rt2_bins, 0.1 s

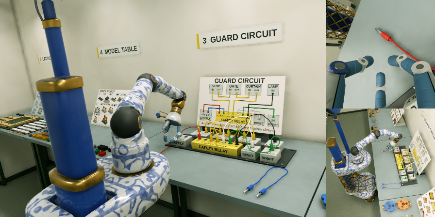R 487 179 820, -63 -3 -78, 78 2 -63, 30, tips 0 -23 147, 20 12 147, -20 11 147. Base. Camera -554 -710 1322, 74 63 -24, 63 -77 -12

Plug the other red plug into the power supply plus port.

0 120 135 121 128 139 128 201 128 128 128 128 128 128 128 128 128 128 128 128
